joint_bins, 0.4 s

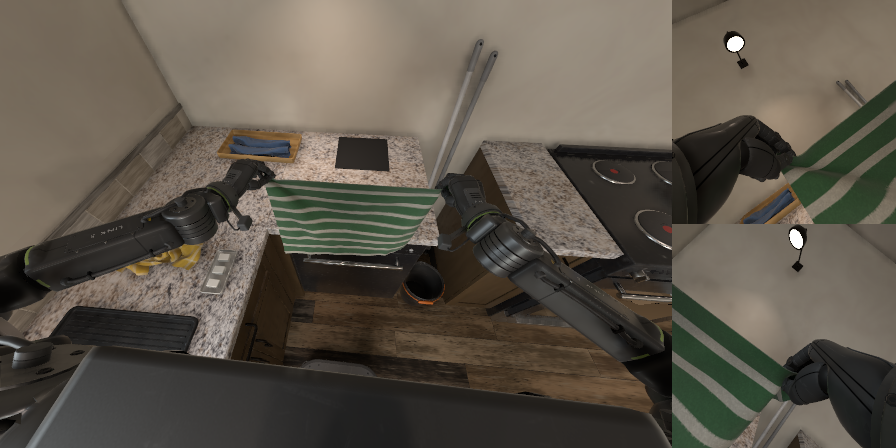R joints 16 60 -33 135 -7 -49 68, 512 -198 1223, 66 14 -74, 73 11 67, 0, tips 9 47 99, 19 41 104, 3 51 106, -10 41 102, -23 43 92. L joints 30 74 -51 131 -13 -35 94, 514 211 1225, 62 -30 -72, -73 11 -67, 0, tips 14 -45 101, 20 -48 107, 3 -45 105, -10 -39 102, -23 -41 92. Torso joints 944. Base. Head 6 54. Camera 126 7 1604, 58 6 -81, 10 -100 0

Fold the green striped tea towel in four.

119 121 125 118 116 136 131 0 128 128 128 128 128 128 128 128 128 128 128 128 128 128 128 114 120 129 118 107 133 136 0 128 128 128 128 128 128 128 128 128 128 128 128 128 128 128 128 128 128 128 128 128
